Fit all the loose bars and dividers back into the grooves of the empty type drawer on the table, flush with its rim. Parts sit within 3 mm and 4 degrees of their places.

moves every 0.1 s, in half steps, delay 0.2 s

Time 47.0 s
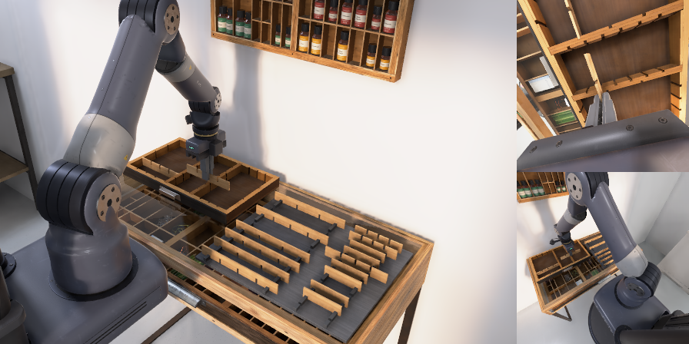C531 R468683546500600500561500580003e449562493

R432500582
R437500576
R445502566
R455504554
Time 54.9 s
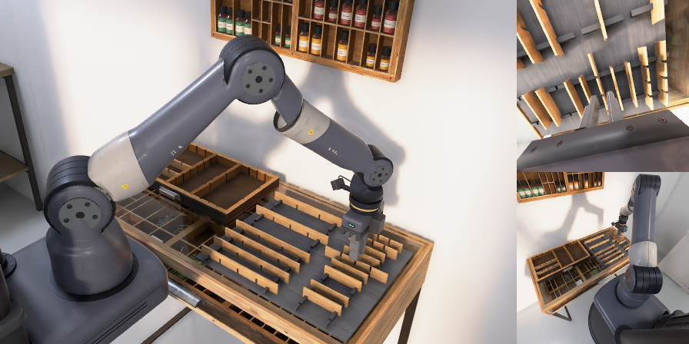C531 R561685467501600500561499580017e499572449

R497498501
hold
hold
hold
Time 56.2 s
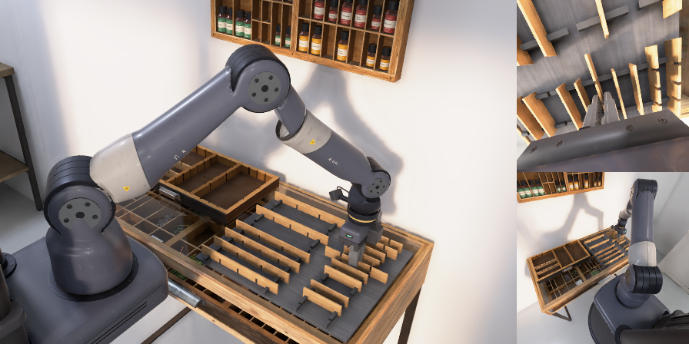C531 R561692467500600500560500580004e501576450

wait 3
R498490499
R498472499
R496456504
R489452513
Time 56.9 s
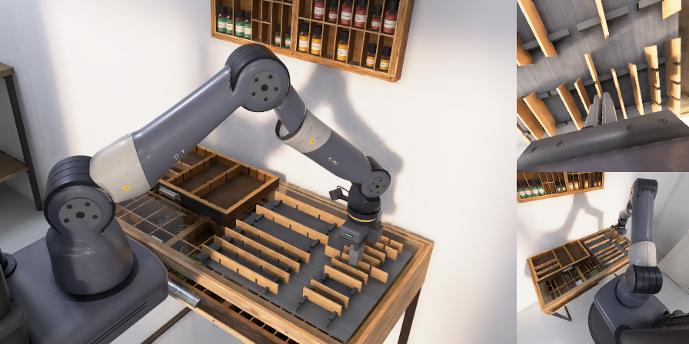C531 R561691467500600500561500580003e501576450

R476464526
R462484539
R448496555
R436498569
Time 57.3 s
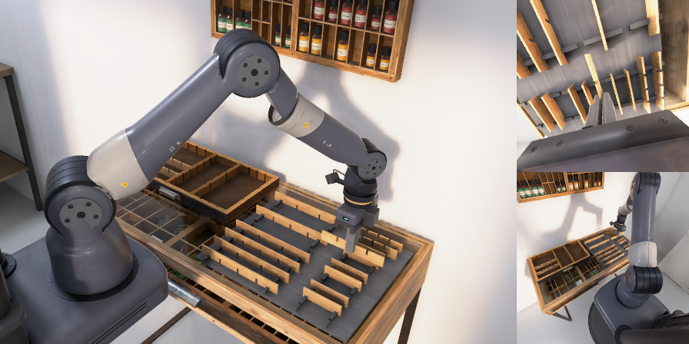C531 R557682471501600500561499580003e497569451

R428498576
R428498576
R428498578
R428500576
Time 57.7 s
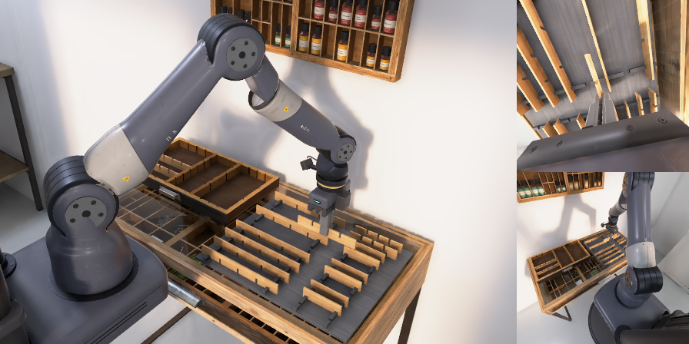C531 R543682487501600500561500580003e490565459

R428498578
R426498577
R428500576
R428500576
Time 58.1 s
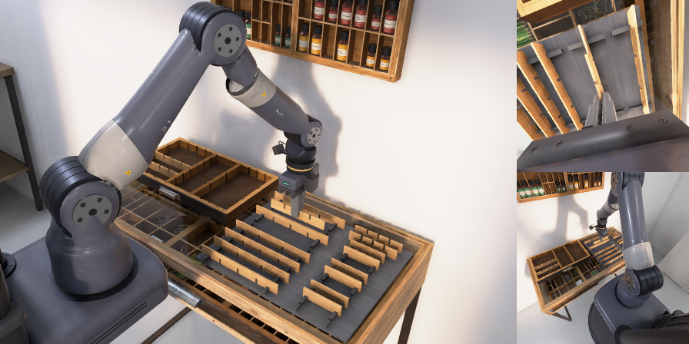C531 R527682504501600500561500580003e482563468

R428498578
R428498578
R428500576
R429500574
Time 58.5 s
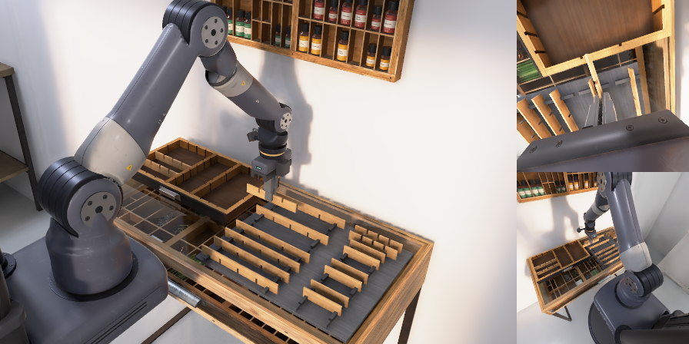C531 R511682522501600500561500580003e473562478

R428498576
R430498577
R430498577
R428500578
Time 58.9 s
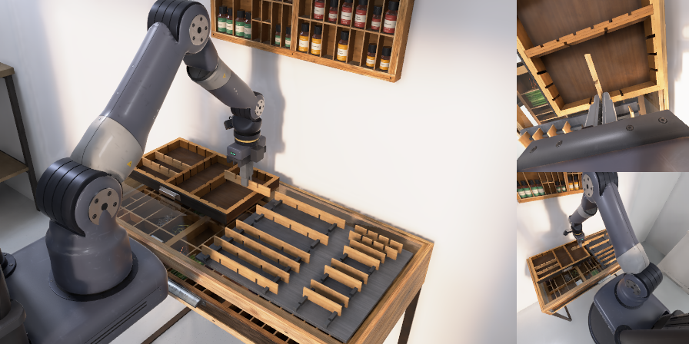C531 R495682539500600500561500580003e464564487

R428498576
R429498574
R431498575
R430500577
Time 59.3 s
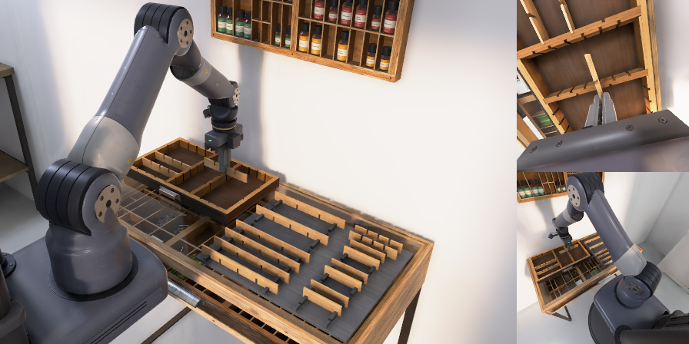C531 R479683557500600500561500580003e456569496

R428500578
R429498574
R433500572
R442502563
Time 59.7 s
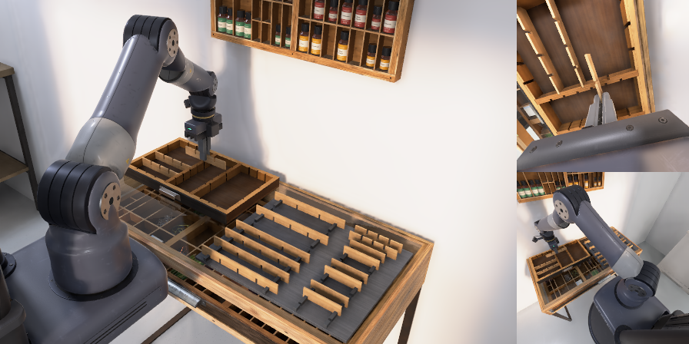C531 R464683574500600500560500580003e447577505

R453504548
R463506538
R473506527
R484504519
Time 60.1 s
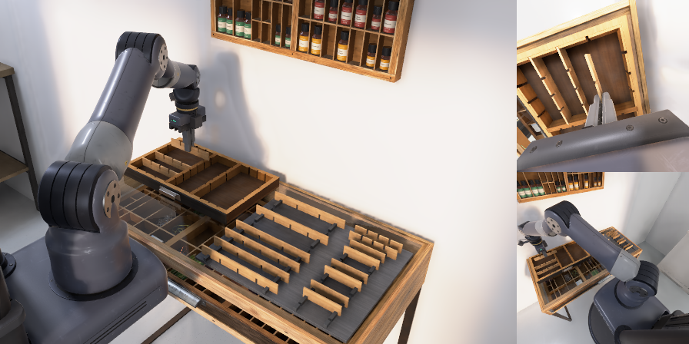C531 R451684587500600500560500580003e440587512

R491502509
hold
hold
hold
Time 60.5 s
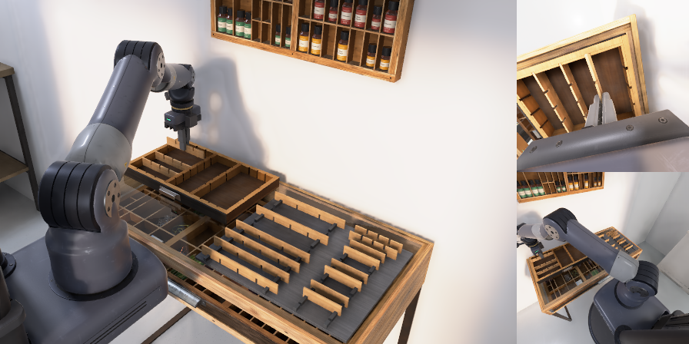C531 R448685591500600500560500580003e438593514

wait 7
R499502497
R499508497
R501512498
R501508498
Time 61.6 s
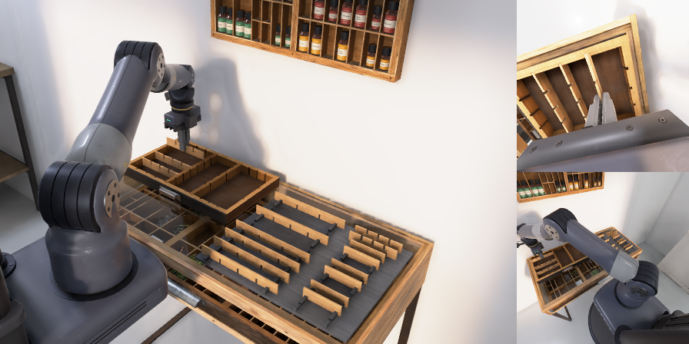C531 R448686591500600500560500580003e438593514

hold
hold
hold
R501506498
R501514498
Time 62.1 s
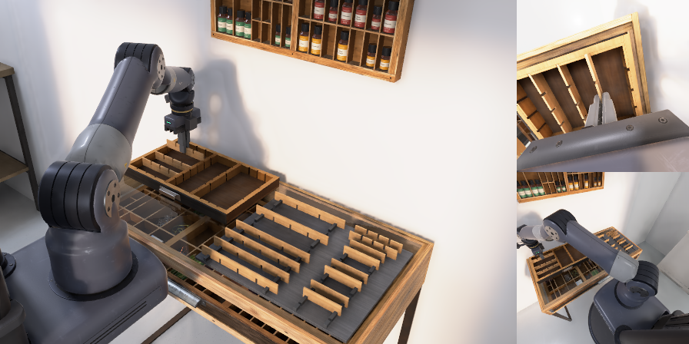C531 R448687591500600500560500580003e438594514

R499522497
R499524497
R501522498
R501516498
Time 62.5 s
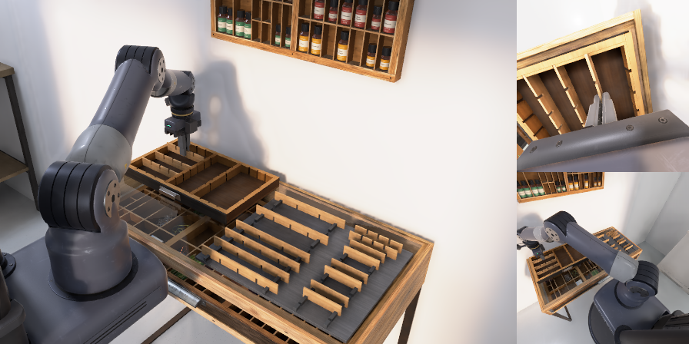C531 R448690591500600500560500580003e438596515

R501510498
hold
hold
R499508497500500500514
R499506497
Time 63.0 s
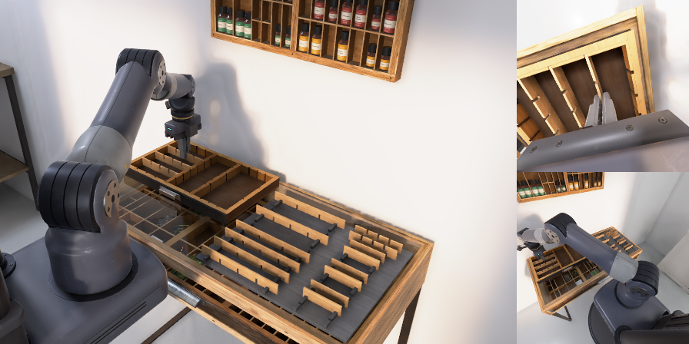C531 R448692591500600500560500580003e438597516

hold
hold
R502496496
R502496496
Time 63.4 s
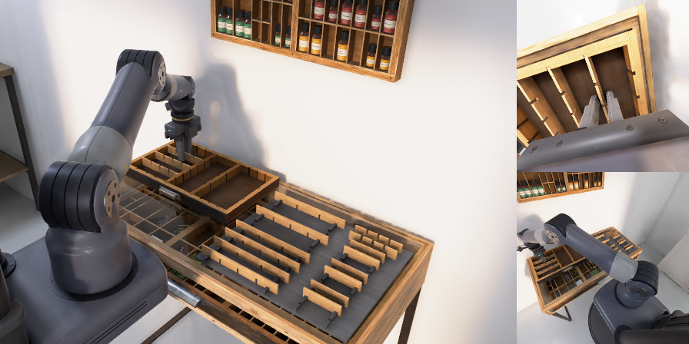C531 R448694591500600500560500580017e438598516

R501496498
R501494498
R501482498
R501462498
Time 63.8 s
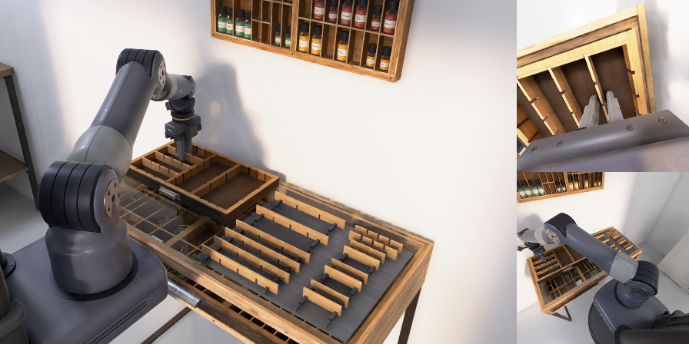C531 R448693591500600500560500580017e438598516

R504452496
R513456488
R526470475
R541486462
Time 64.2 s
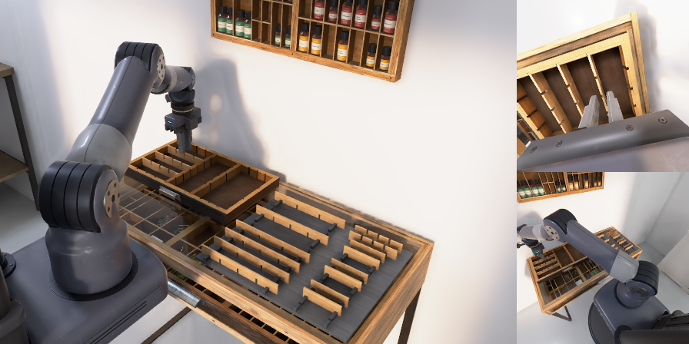C531 R449686591500600500560500580017e438593514

R556496450
R572498437
R580496430
R582498429
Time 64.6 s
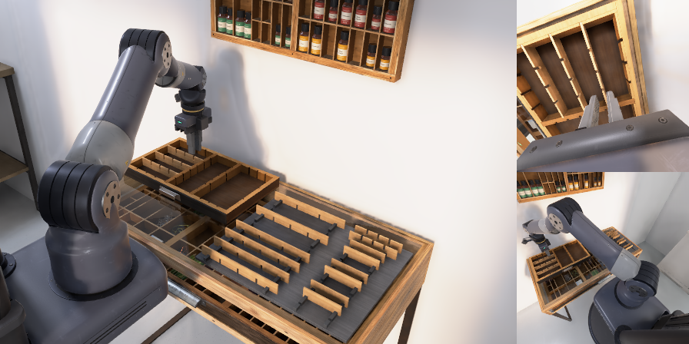C531 R459683582500600500560500580017e443585510

R579498432
R580498430
R579498432
R580498430
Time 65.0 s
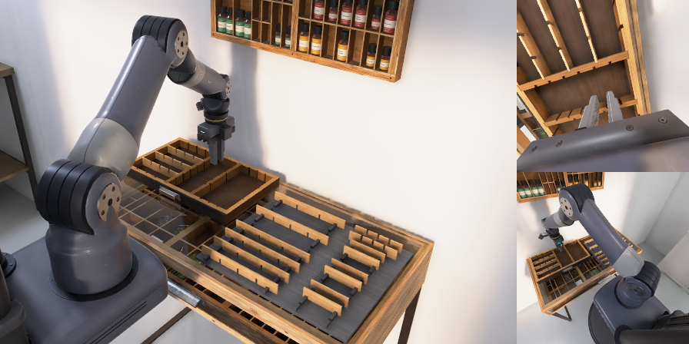C531 R477683567500600501560500580017e452577503

R578498429
R580496430
R580498430
R580498430
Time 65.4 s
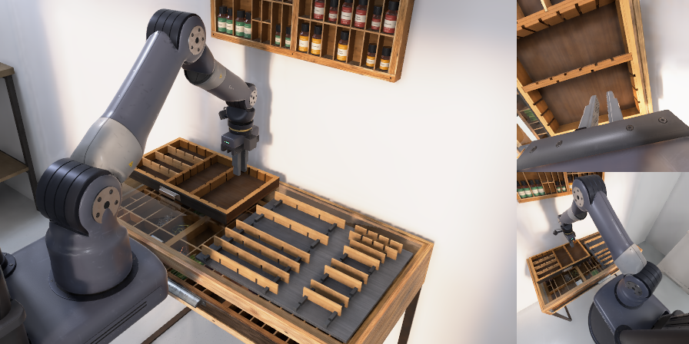C531 R495683552500600501560500580017e462572495

R580498430
R582498429
R580498430
R580498430
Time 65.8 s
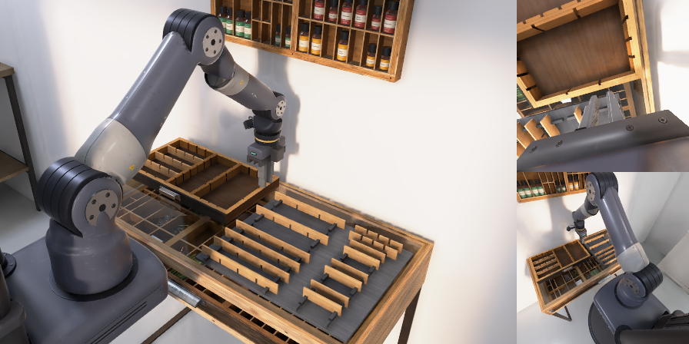C531 R512683537500600501560500580017e471570488

R580500430
R579500432
R581498431
R579498432
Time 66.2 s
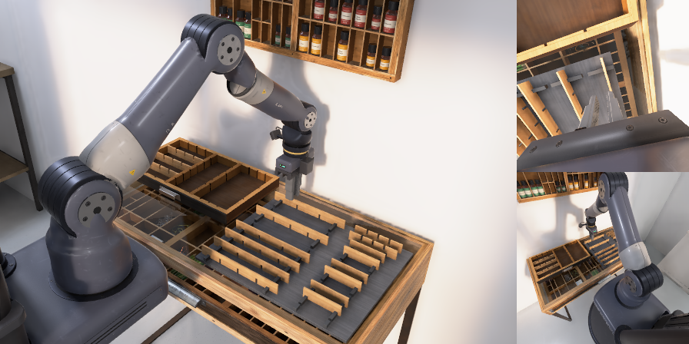C531 R530683522500600500560500580017e481570480

R580498430
R579498432
R579498432
R580500430
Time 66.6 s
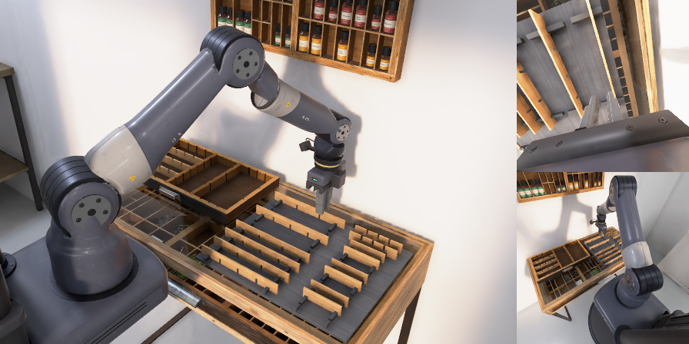C531 R548683507500600500560500580017e490574471

R572500436
R564502445
R552502454
R540504464
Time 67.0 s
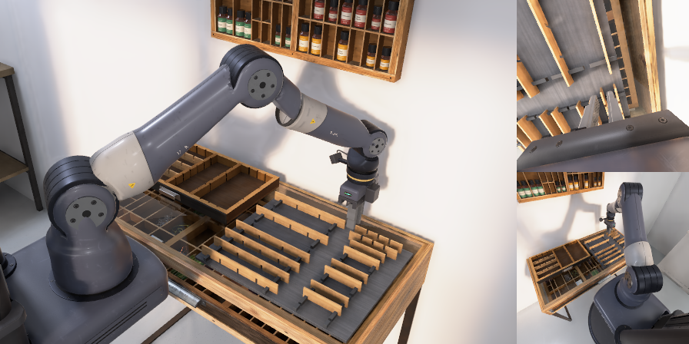C531 R565683492500600500560500580017e499580463

R529504474
R518502482
R510500489
hold
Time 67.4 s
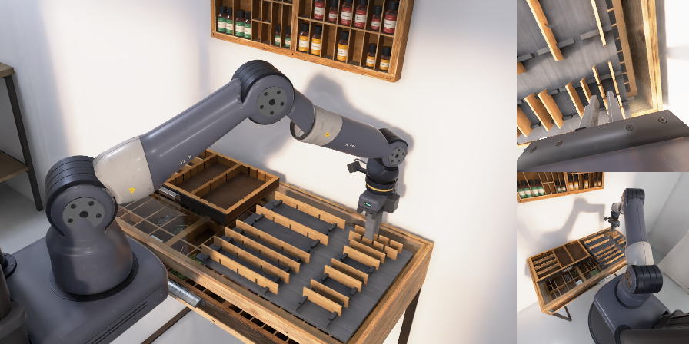C531 R574684485500600500560500580017e504585459

hold
hold
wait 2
R498508499
R498528499
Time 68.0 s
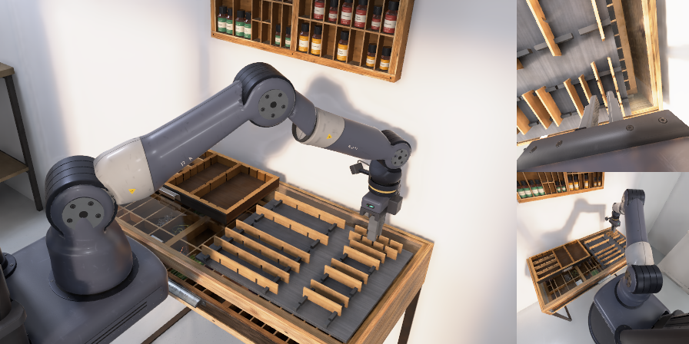C531 R575685485500600500560500580017e505586458

R498536499
R498528499
R498514499501500498483
R498506499
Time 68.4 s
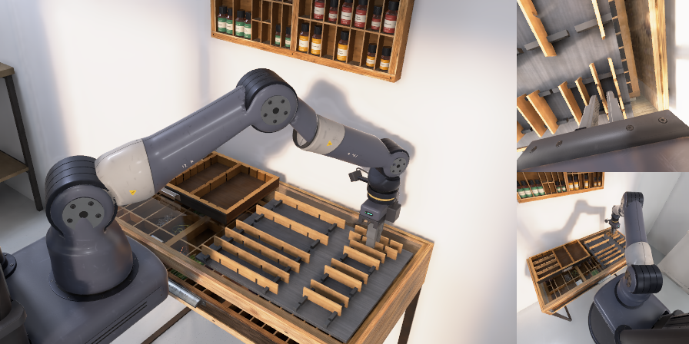C531 R575690485500600500560500580017e506589459

R498502499
hold
hold
hold
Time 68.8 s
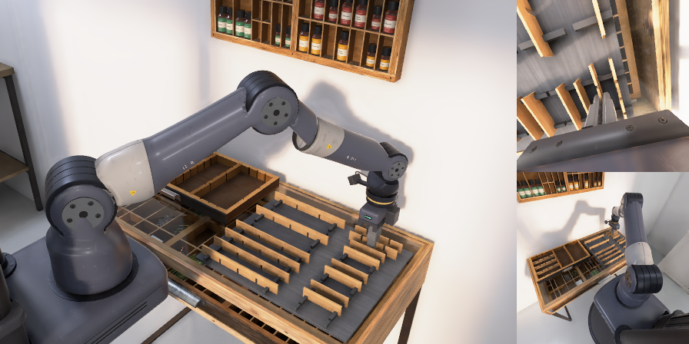C531 R575692485501600501560499580004e506590459

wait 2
R498488499
R498470499
R494456504
R483454507
R470464516
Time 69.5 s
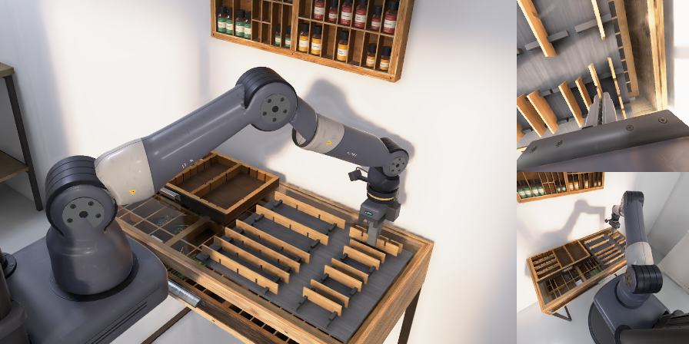C531 R574688485501600501560499580003e505589459

R453482526
R436494535
R419498545
R411498547
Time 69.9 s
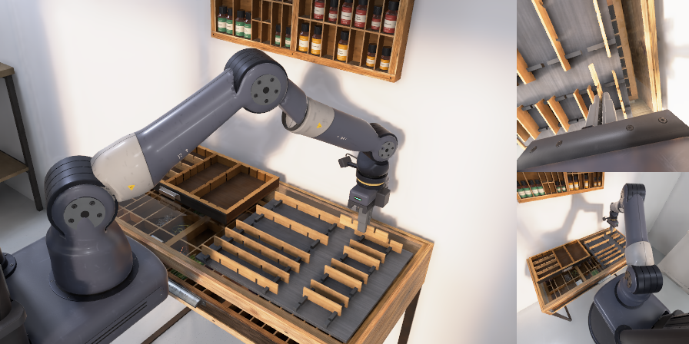C531 R566682490501600500560499580003e501581460

R409498548
R411498549
R411498549
R410498551
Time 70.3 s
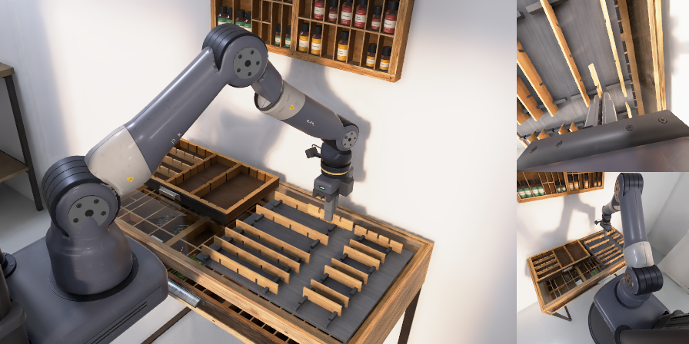C531 R547682500501600500560499580003e491571466

R408498550
R411498549
R411498549
R409500548
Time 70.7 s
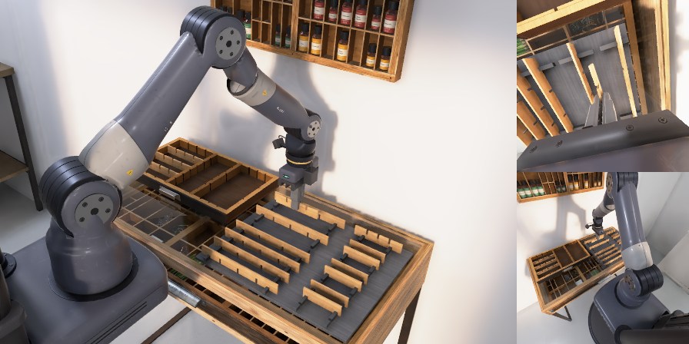C531 R527682512501600500561499580003e482565473

R411498549
R412498550
R411498549
R415500545
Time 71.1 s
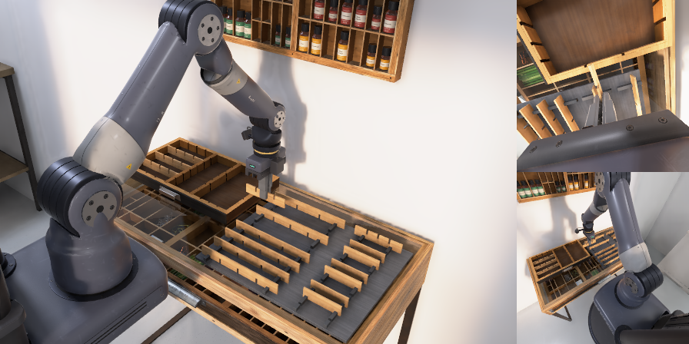C531 R507682523501600500561499580003e471562479

R427502539
R442506531
R454510524
R466510519
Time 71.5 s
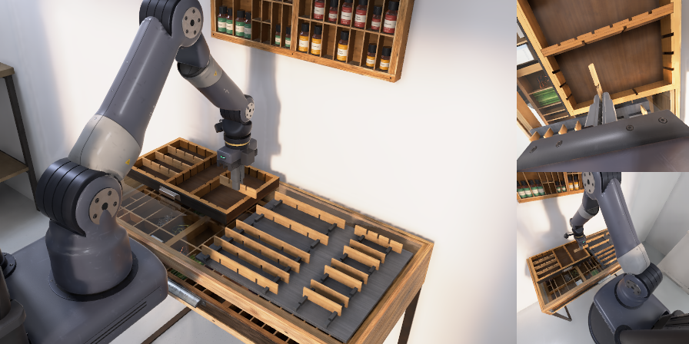C531 R490683533501600500561499580003e461561485

R479506512
R488502505
R496500500
hold
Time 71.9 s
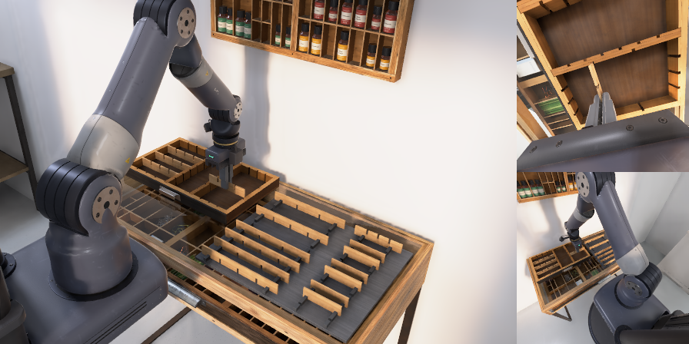C531 R483685537501600500561499580003e458562488

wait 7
R501500498
R503504499
R503510499
R501514498
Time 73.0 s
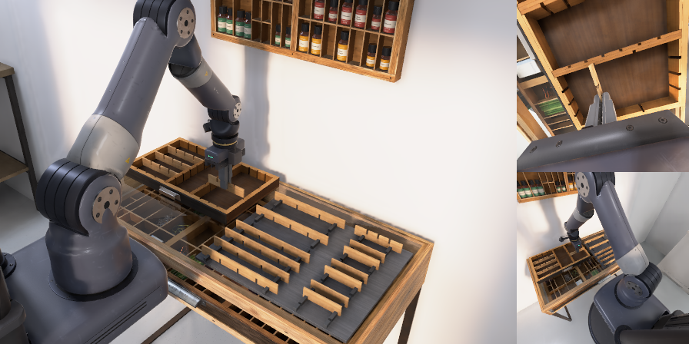C531 R483685537501600501561499580003e458562489

hold
hold
hold
hold
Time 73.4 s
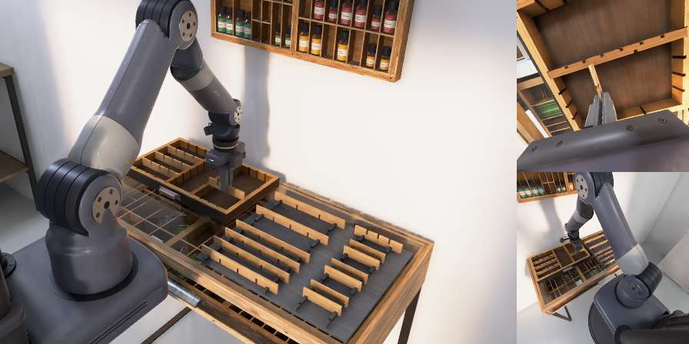C531 R484688537501600500560499580003e458563490

hold
R499498497
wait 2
R499506497
R499514497499500502500
R499520497
R499522497
R499522497
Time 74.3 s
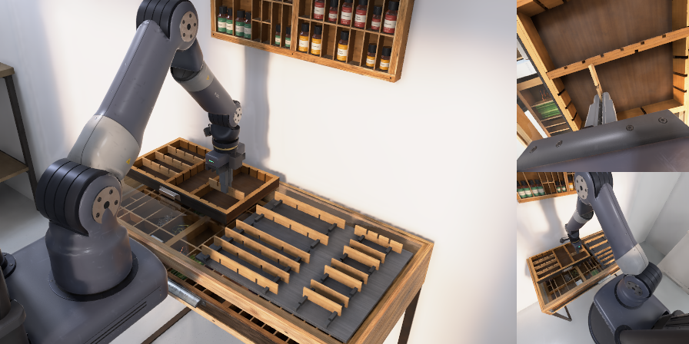C531 R483689537500600500560499580003e459564490

R499520497
hold
hold
R499506497500500500514
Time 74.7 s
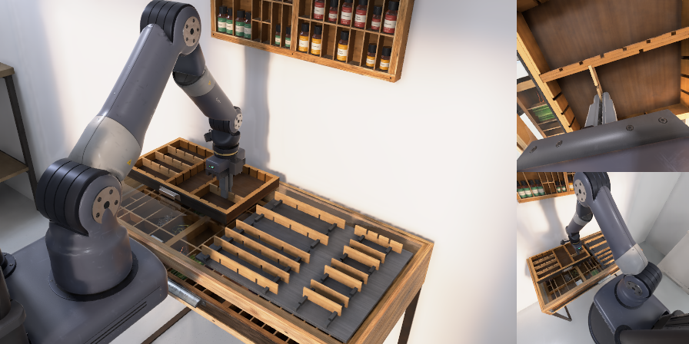C531 R483693537500600500560500580004e460567492

hold
hold
hold
hold
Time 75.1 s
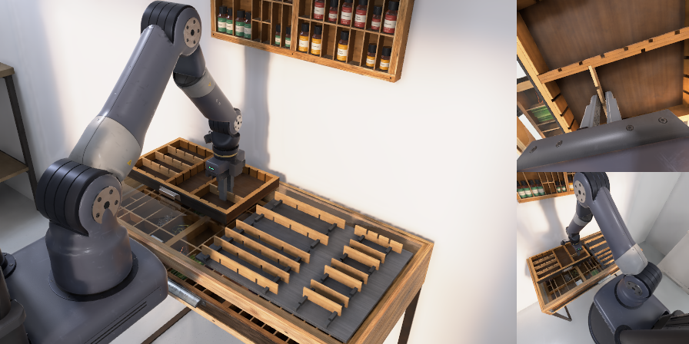C531 R483694537500600500560500580018e460567493

R501496498
hold
hold
R499494497
R499474497
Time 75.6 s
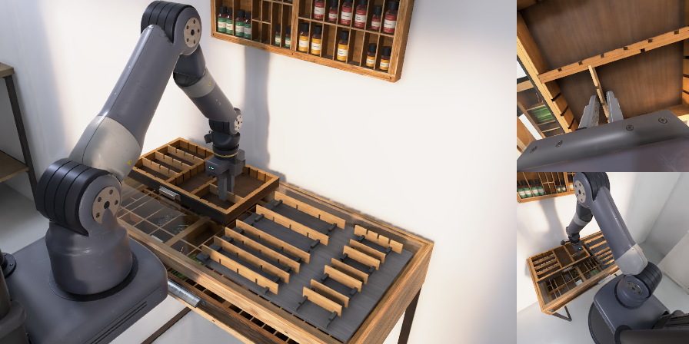C531 R484693537500600500560500580017e460567492

R501454498
R510450494
R522460487
R539476479
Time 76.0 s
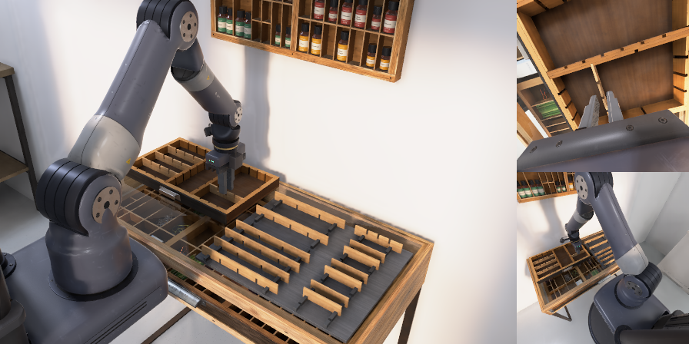C531 R484687537500600500560500580017e459564490

R556492472
R575498462
R588498454
R591498452
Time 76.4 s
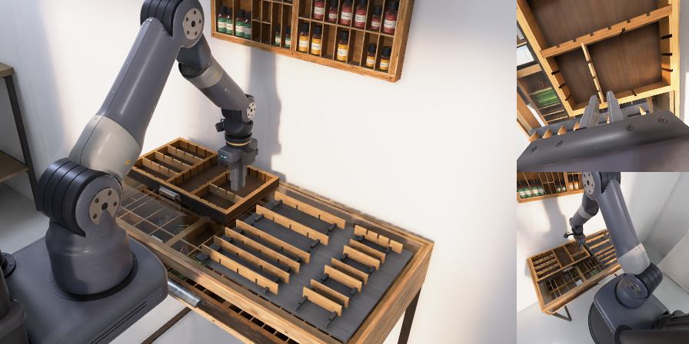C531 R494683532500600500560500580017e462561485

R593500453
R595500454
R595500454
R595498454
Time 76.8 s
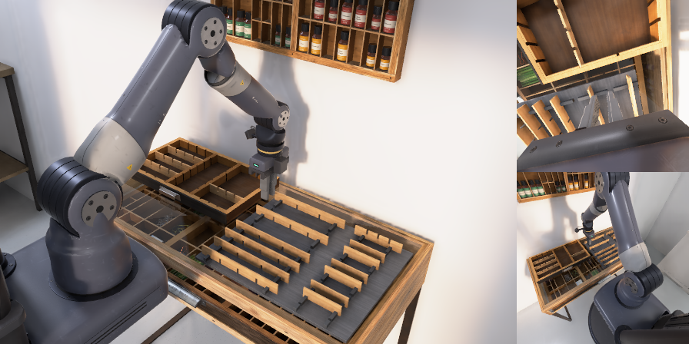C531 R514683522500600500560500580017e473563480

R593498453
R590498454
R593500453
R593500453
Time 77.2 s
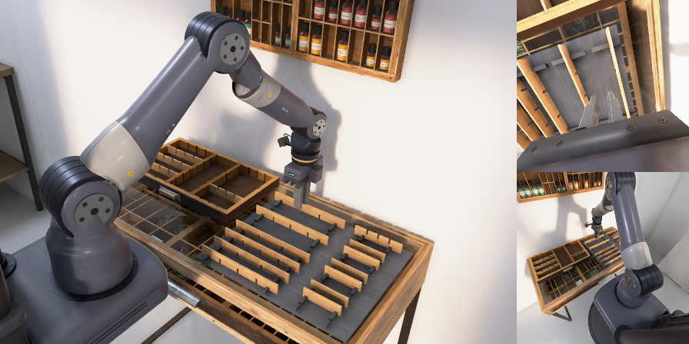C531 R535683512500600500560500580017e483568474

R592500454
R593498453
R590498454
R581500460
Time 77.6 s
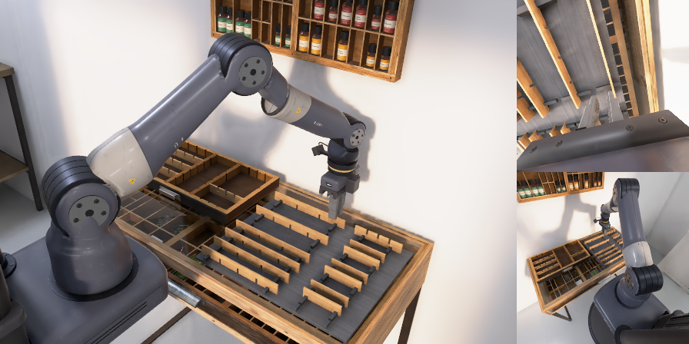C531 R556683502500600500560500580017e494576468

R569504465
R554504473
R542504479
R528502485
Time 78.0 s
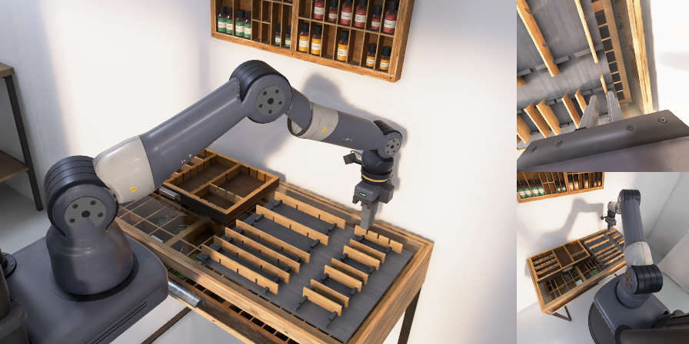C531 R573683493500600500560500580017e503587463

R515502492
hold
hold
hold
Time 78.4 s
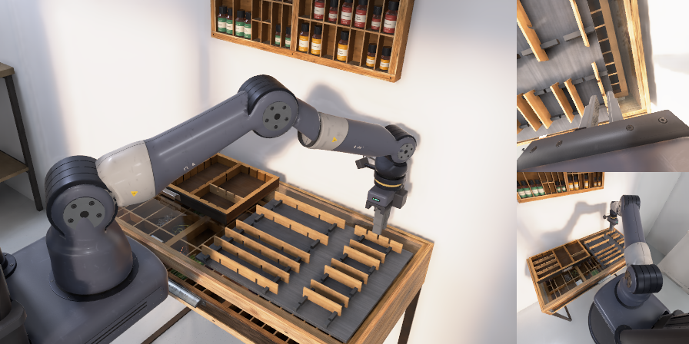C531 R579684490500600500560500580017e506593461

hold
R498498499
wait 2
R499508497
R498528499
R498536499
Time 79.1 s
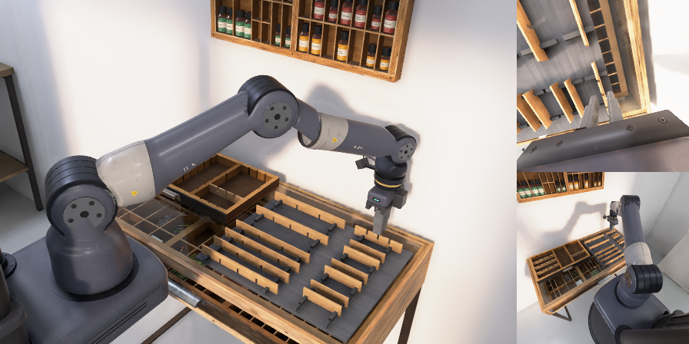C531 R579684491500600500560500580017e506593461

R498528499
R498516499501500498483
R498508499
hold
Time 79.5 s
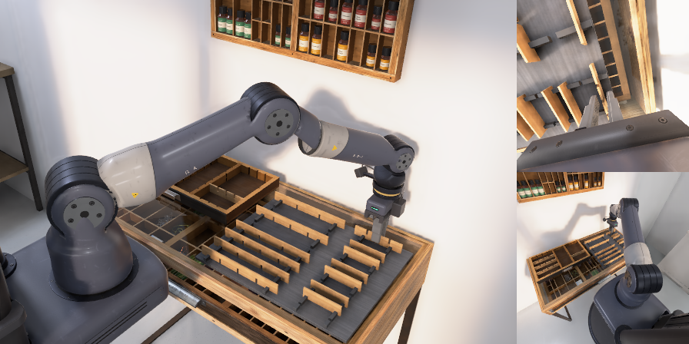C531 R579691490500600500560500580017e507597462

hold
hold
hold
hold
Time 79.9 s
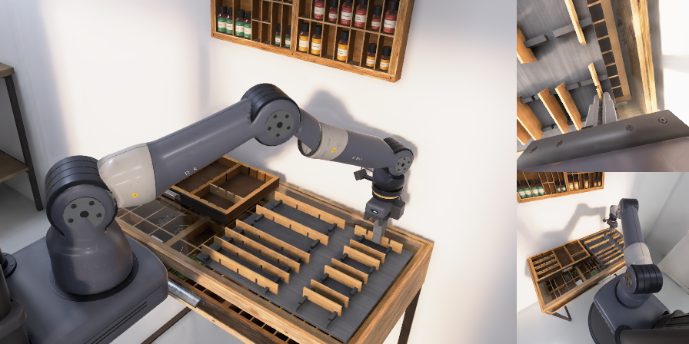C531 R579692490501600500560499580003e508598462

hold
R498488499
R498470499
R494456504
R485452508
R470464519
R456482529
